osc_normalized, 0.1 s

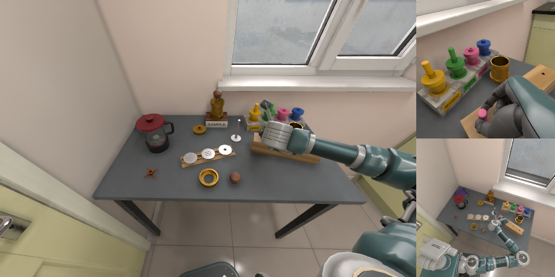R 522 -366 105, 63 8 -77, 12 -99 0, 4, tips 15 33 124, 16 61 125, 6 44 74, -10 40 66, -21 39 59. Base. Head -13 44. Camera 132 -23 518, 70 -16 -70, -22 -97 0

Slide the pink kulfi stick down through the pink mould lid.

[0.000, 0.000, 0.000, 0.000, 0.000, 0.000, 1.00, 0.001, 0.034, -0.014, 0.007, -0.032, -0.014, -0.006, 0.000, -0.020, -0.003, 0.000, -0.014, 0.004, -0.001, -0.010, 0.000, 0.000, 0.000, 0.000, 0.000]
